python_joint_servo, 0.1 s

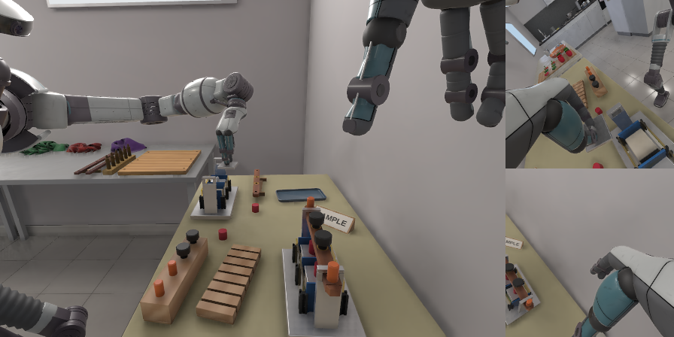R joints 23 110 19 91 105 -64 8, 680 -611 430, 0 0 -100, 100 0 0, 119, tips 21 -14 152, 30 130 154, 6 130 155. L joints 110 37 -72 92 117 -86 -64, 687 51 203, 0 -2 -100, 51 86 -1, 0, tips 21 -45 153, 25 -72 154, 9 -55 79. Torso joints 405. Base. Camera 446 -784 461, 35 88 -32, 93 -37 -2
right.servo_j([0.405, 1.920, 0.333, 1.591, 1.841, -1.123, 0.145])
right.gripper.move(0.119)
right.move_thumb(0.021, -0.014, 0.152)
right.move_index(0.030, 0.130, 0.154)
right.move_middle(0.006, 0.130, 0.155)
left.servo_j([1.925, 0.641, -1.255, 1.613, 2.041, -1.501, -1.123])
left.gripper.move(0.000)
left.move_thumb(0.021, -0.045, 0.153)
left.move_index(0.025, -0.072, 0.154)
left.move_middle(0.009, -0.055, 0.079)
torso.move(0.405)
base.move(0.000, 0.000, 0.000)

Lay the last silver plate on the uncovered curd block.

right.servo_j([0.402, 1.923, 0.333, 1.589, 1.842, -1.122, 0.145])
left.servo_j([1.889, 0.762, -1.242, 1.730, 2.051, -1.449, -1.069])
left.gripper.move(0.001)
left.move_thumb(0.023, -0.055, 0.149)
left.move_index(0.026, -0.061, 0.151)
